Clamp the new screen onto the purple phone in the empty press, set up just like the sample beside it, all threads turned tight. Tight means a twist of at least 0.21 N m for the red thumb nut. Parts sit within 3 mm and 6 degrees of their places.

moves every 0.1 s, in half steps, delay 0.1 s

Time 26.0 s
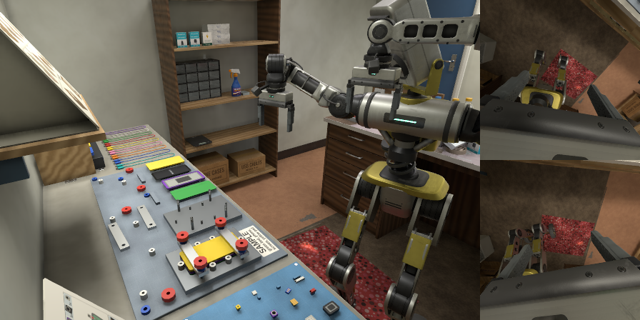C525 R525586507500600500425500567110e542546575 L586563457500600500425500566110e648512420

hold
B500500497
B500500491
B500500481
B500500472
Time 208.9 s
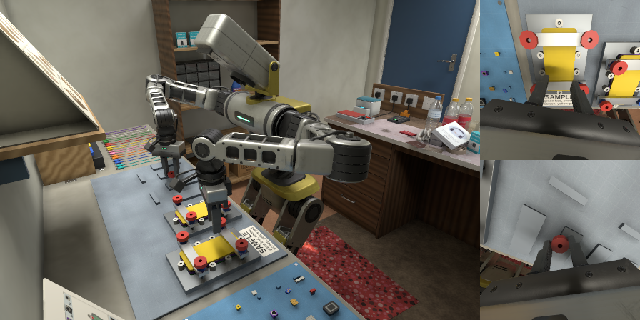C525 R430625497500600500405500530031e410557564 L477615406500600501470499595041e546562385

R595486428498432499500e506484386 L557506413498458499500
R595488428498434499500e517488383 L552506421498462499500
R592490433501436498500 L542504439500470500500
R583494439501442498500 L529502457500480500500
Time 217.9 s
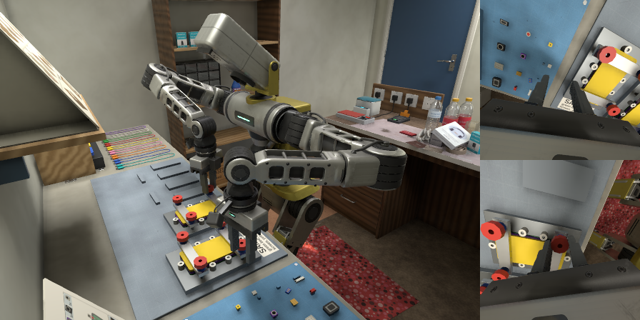C525 R467626470500600500564500577030e423541519 L494617381500600500433500574041e565568388

R500500500502608501500
R500500500500608500500
R500500500500610500500e527466497
R500500500500610500500
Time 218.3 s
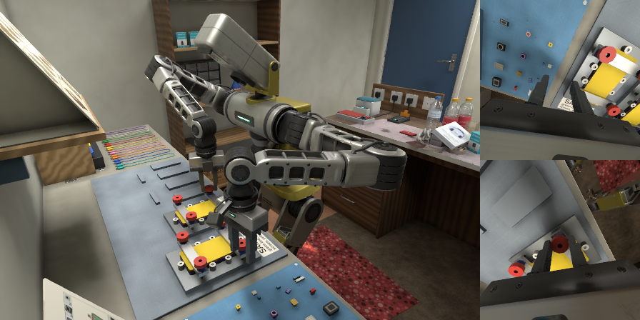C525 R467626470500600500600500505030e428534518 L494617381500600500433500574041e565569388

R500500500500608500500
R500500500500608500500
R500500500500608500500
R500500500500608500500e543466493
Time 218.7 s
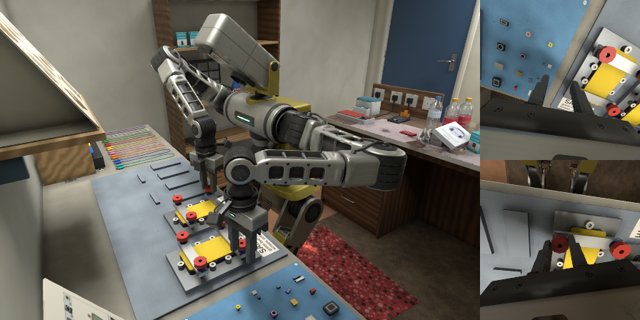C525 R467626470500600500571500430030e435527517 L494617381500600500433500574041e565569388

R500500500500610500500
R500500500500610500500
R500500500500608500500
R500500500502600501500
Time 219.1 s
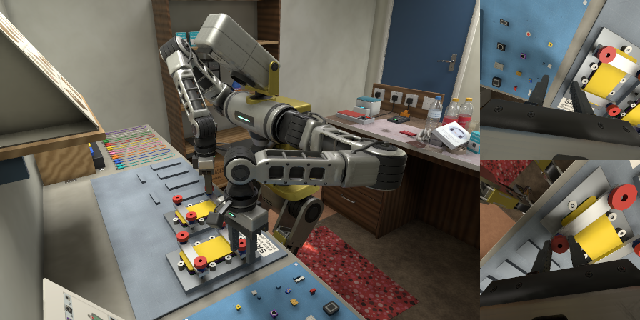C525 R467626470500600500506500400030e445520516 L494617381500600500433500574041e565568388

R498500499502562501500
R498500499500522500500
hold
hold
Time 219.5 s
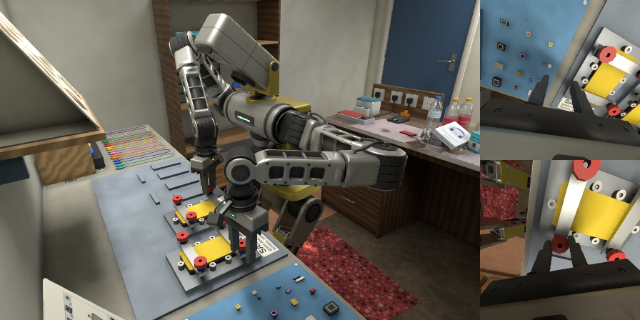C525 R467626470500600500449500414030e451517514 L494617381500600500433500574041e565568388

R500500500500452500510
R500500500500406500509
R500500500500390500500
R500500500500390500500
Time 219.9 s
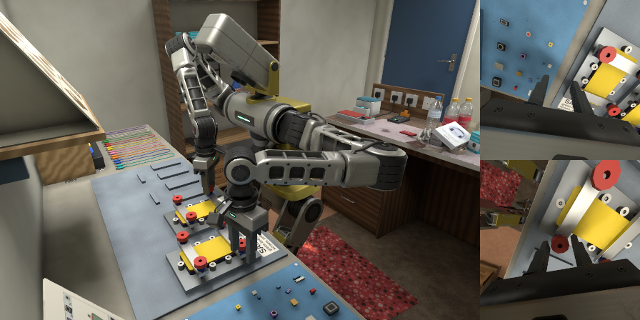C525 R467626470500600500482500402039e447519515 L494617381500600500433500574041e565568388

R500500500500390500500
R500500500500390500500
R500500500500392500500
R500500500500392500500
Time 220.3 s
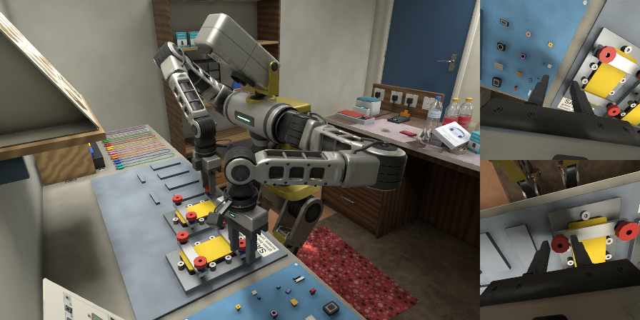C525 R467626470500600500561500421039e436526517 L494617381500600500433500574041e565568388

R500500500500390500500
R500500500498390499500
R500500500498390499500e476528505
R500500500500390500500
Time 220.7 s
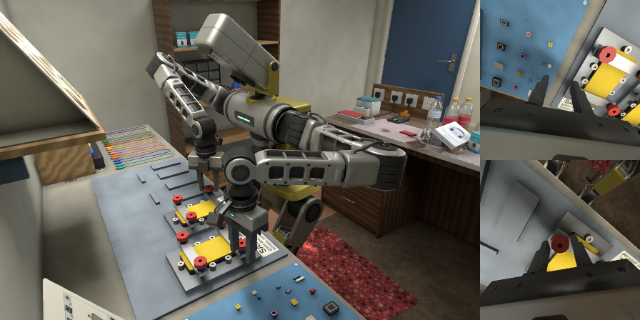C525 R467626470500600500600500492039e428534518 L494617381500600500433500574041e565568388

R500502500500390500500
R500500500500392500500
R500500500500392500500e486524501
R500500500500390500500
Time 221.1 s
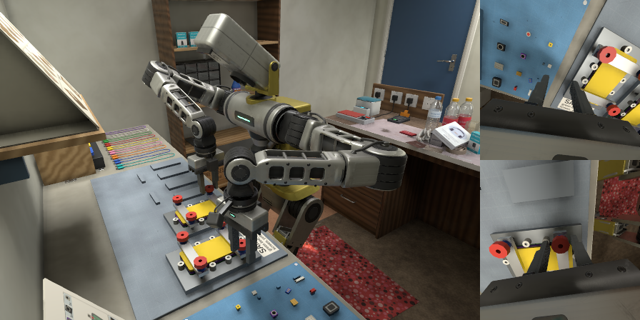C525 R467626470500600500573500569039e424540519 L494617381500600500433500574041e565568388

R500500500500390500500
R500500500500390500500
R500500500500390500500e491522499
R500500500500390500500
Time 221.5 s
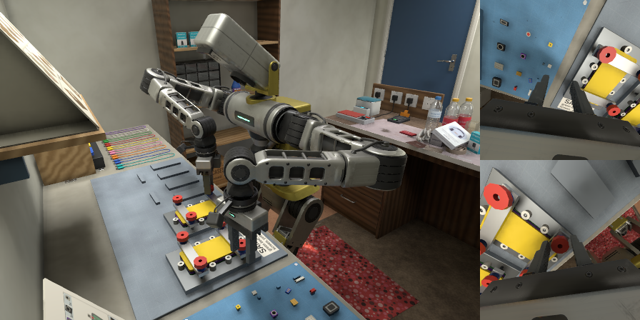C525 R467626470500600500498500600039e420546519 L494617381500600500433500574041e565568388

R501500498500390500500
R500502500500390500500e493518500
R500500500500390500500
R500500500500390500500
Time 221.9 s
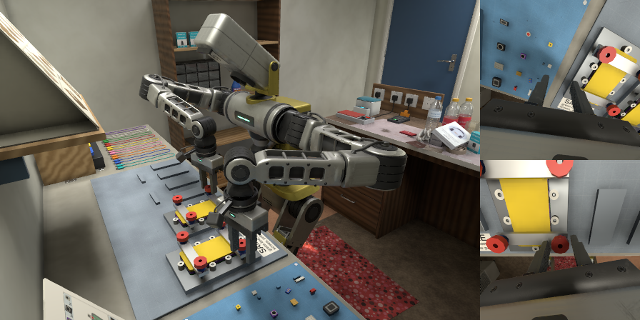C525 R467626470500600500424500565039e419550519 L494617381500600500433500574041e565568388

R500500500500392500500e496514500
R500500500500400500500
R500500500500438500500
R500500500500486500485
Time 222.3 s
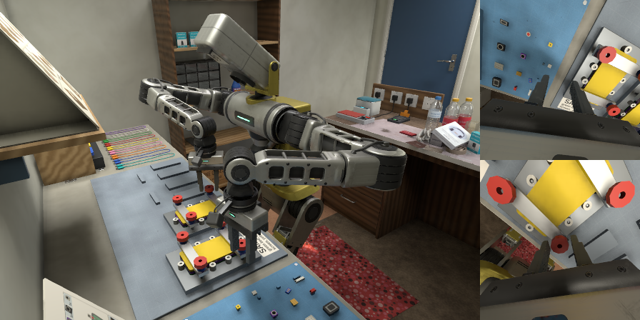C525 R467626470500600500400500490039e417554519 L494617381500600500433500574041e565568388

R500500500500544500500
R500500500500588500500
R500500500500606500500e507478500
R500500500500610500492
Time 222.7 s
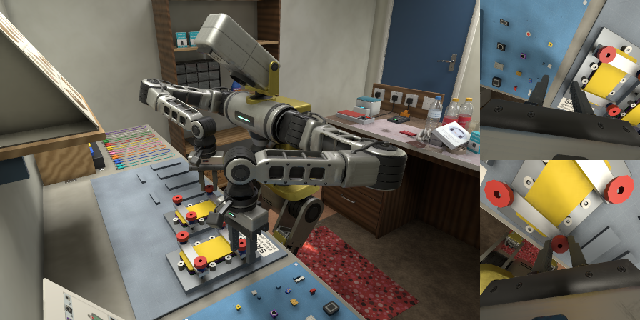C525 R467626470500600500401500515029e417554519 L494617381500600500433500574041e565568388

R500500500500610500500
R500500500500610500500e510478499
R500500500502610501500
R500500500500610500500
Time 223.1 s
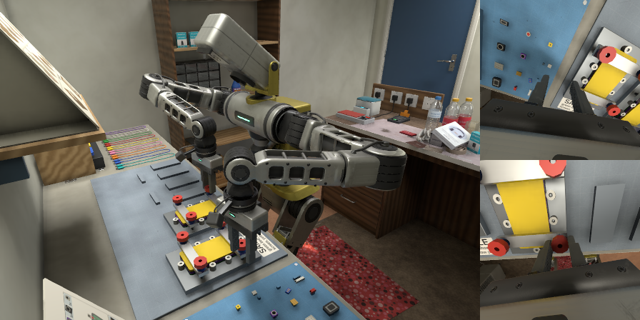C525 R467626470500600500445500583029e419549519 L494617381500600500433500574041e565569388

R500500500500610500500
R500500500500610500500e513474498
R500500500500610500500
R500500500500610500500
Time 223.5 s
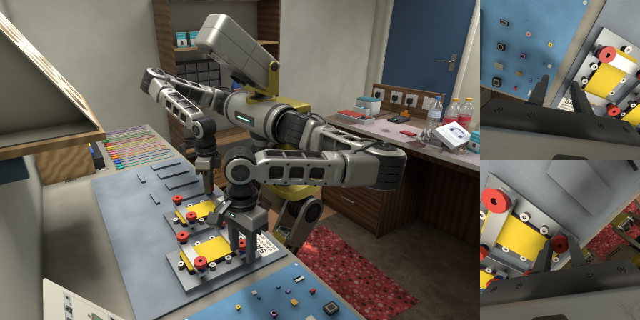C525 R467626470500600500525500597029e422544519 L494617381500600500433500574041e565569388

R500500500500610500500e517474498
R500500500500610500500
R500500500500610500500
R500500500500610500500e524468495
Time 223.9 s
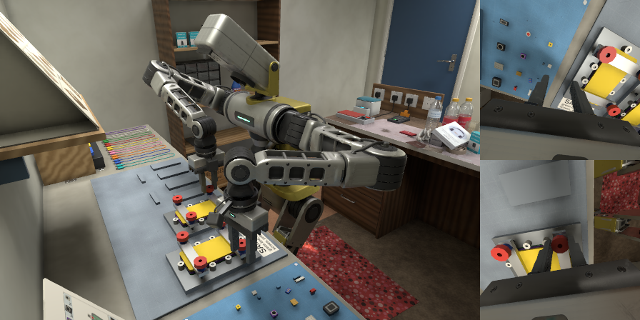C525 R467626470500600500589500546029e425538519 L494617381500600500433500574041e565569388

R500500500500608500500
R500500500500608500500
R500500500500610500500
R500500500500610500500e534466494
